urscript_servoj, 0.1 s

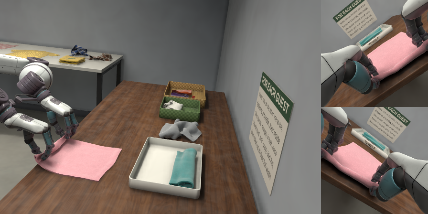R joints 130 36 -105 125 35 -80 97, 712 -10 841, 23 -1 -97, 97 4 23, 1, tips 22 47 152, 29 69 155, 5 68 154. L joints 100 57 -71 128 32 -74 67, 718 168 840, 23 -1 -97, -97 9 -23, 2, tips 22 -48 152, 30 -71 155, 6 -69 155. Torso joints 297. Base. Camera 1219 -923 1402, -10 94 -33, 99 14 9
servoj([2.2738, 0.6261, -1.8404, 2.1769, 0.6033, -1.3943, 1.6882]) # right
rq_move(252) # right
set_thumb([0.022, 0.047, 0.152]) # right
set_index([0.029, 0.069, 0.155]) # right
set_middle([0.005, 0.068, 0.154]) # right
servoj([1.7441, 1.0018, -1.2399, 2.2388, 0.5612, -1.2922, 1.1644]) # left
rq_move(251) # left
set_thumb([0.022, -0.048, 0.152]) # left
set_index([0.030, -0.071, 0.155]) # left
set_middle([0.006, -0.069, 0.155]) # left
set_torso([0.297])
set_base([0.000, 0.000, 0.0000])

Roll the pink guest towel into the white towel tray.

servoj([2.2769, 0.6273, -1.8381, 2.1918, 0.6177, -1.4066, 1.6898]) # right
rq_move(255) # right
set_thumb([0.023, 0.057, 0.149]) # right
set_index([0.029, 0.061, 0.151]) # right
set_middle([0.006, 0.065, 0.153]) # right
servoj([1.7556, 1.0101, -1.2520, 2.2559, 0.5704, -1.3009, 1.1750]) # left
rq_move(255) # left
set_thumb([0.023, -0.057, 0.149]) # left
set_index([0.029, -0.062, 0.152]) # left
set_middle([0.006, -0.064, 0.153]) # left
set_torso([0.296])
